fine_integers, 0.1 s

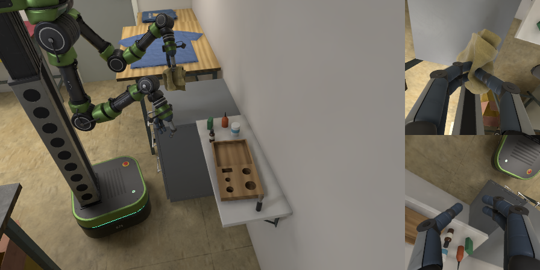R 379 -389 122, 0 0 -100, -43 90 0, 35, tips 0 -27 145, 12 25 147, -12 25 147. L 542 -25 234, 0 0 -100, -8 -100 0, 1, tips 0 12 144, 12 -6 145, -12 -7 146. Base. Camera 189 -1283 904, 28 69 -67, 92 -40 -2
37913,-38909,12198,6959,-30585,4,3487,0,-2656,14527,1151,2534,14655,-1152,2549,14690,54218,-2462,23436,31391,-1238,-41,129,0,1186,14357,1152,-646,14541,-1152,-659,14552,0,0,0

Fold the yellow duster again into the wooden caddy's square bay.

37914,-38917,12187,6958,-30582,4,3510,0,-2688,14509,1151,2498,14646,-1151,2558,14697,54223,-2457,23421,31394,-1229,-39,0,0,-1180,13062,1152,1189,13605,-1152,1285,13596,-8,11,-2
